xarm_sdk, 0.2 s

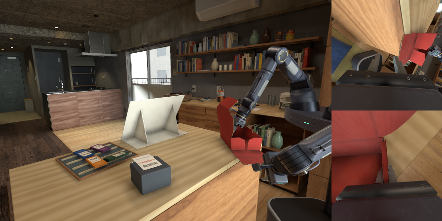R 556 -64 823, 49 0 -87, 1 -100 0, 9. L 537 358 792, 1 -77 -64, 1 -64 77, 40. Base. Camera 905 1087 1206, 5 -98 -19, -100 -4 -2
right.set_servo_cartesian([556.2, -64.1, 822.5, 179.9, -29.1, 0.8])
right.set_gripper_position(70)
left.set_servo_cartesian([537.0, 358.1, 792.2, 129.8, 0.1, 0.5])
left.set_gripper_position(311)
base.move(0.0, 0.0, 0.0)

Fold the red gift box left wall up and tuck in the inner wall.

right.set_servo_cartesian([557.0, -64.1, 821.9, 179.9, -29.8, 0.7])
right.set_gripper_position(13)
left.set_servo_cartesian([536.1, 335.8, 774.7, 130.0, 0.0, 0.5])
